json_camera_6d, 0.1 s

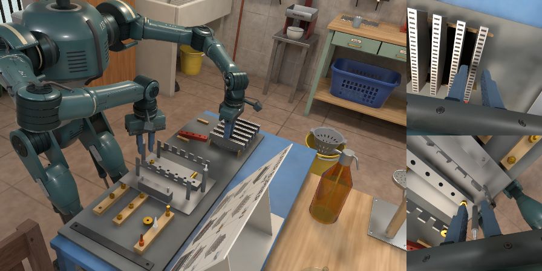R -179 40 1058, -9 82 56, -89 18 -42, 23. L 92 -7 1237, -10 83 56, -48 45 -75, 22. Base. Camera 759, 10 -83 -56
{"right": {"position": [-0.179, 0.040, 1.058], "rotation": [0.450, 0.535, -0.715, -0.888, 0.185, -0.421], "gripper": 0.023}, "left": {"position": [0.092, -0.007, 1.237], "rotation": [0.872, 0.340, -0.352, -0.479, 0.451, -0.753], "gripper": 0.022}, "base": [0.000, 0.000, 0.000]}

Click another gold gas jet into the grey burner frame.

{"right": {"position": [-0.204, 0.063, 1.025], "rotation": [0.312, 0.555, -0.771, -0.946, 0.103, -0.309], "gripper": 0.023}, "left": {"position": [0.092, -0.007, 1.237], "rotation": [0.872, 0.339, -0.352, -0.479, 0.453, -0.752], "gripper": 0.022}, "base": [0.000, 0.000, 0.000]}
